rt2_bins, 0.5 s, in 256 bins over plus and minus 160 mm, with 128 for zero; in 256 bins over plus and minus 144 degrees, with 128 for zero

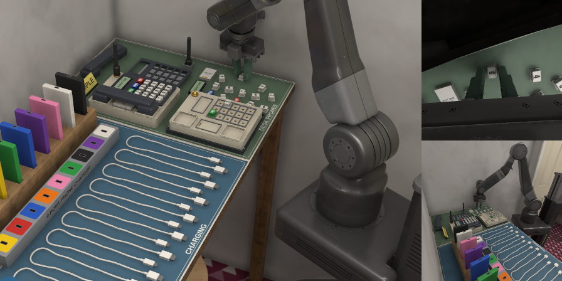R 522 -147 19, 2 -14 -99, -99 -15 0, 22. Base. Camera -466 1027 1013, 53 -57 -63, -71 -70 3

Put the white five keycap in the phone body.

0 128 128 128 128 128 128 231 128 128 128
